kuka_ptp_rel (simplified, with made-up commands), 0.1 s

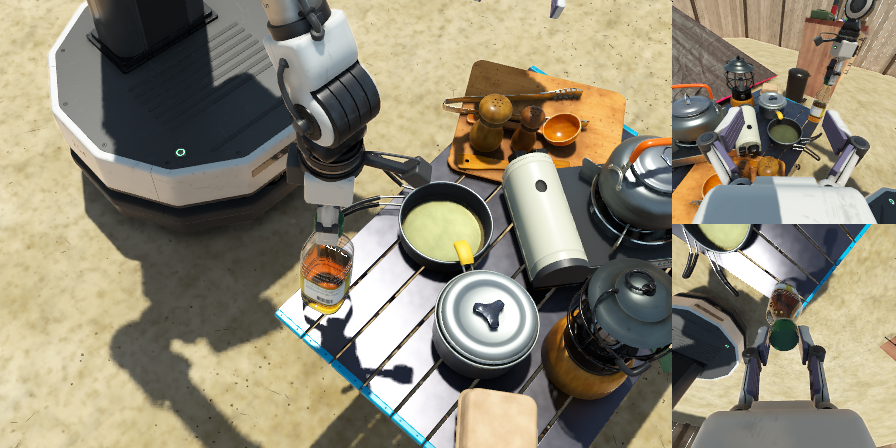R joints 119 -6 85 6 -34 139, 614 -201 630, 1 0 -100, 66 -75 0, 35. L joints 109 22 111 106 -80 1, 568 186 692, 59 -80 -7, -80 -60 10, 96. Torso joints 421. Camera 923 -522 1395, -34 36 -87, 69 72 4

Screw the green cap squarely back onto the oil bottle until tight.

R: PTP_REL {A1 0.64, A2 -0.05, A3 0.42, A4 0.09, A5 -0.17, A6 -0.05}
R: GRIP(0.0)
L: PTP_REL {A1 0.07, A2 0.09, A3 0.15, A4 -0.06, A5 -0.01, A6 -0.14}
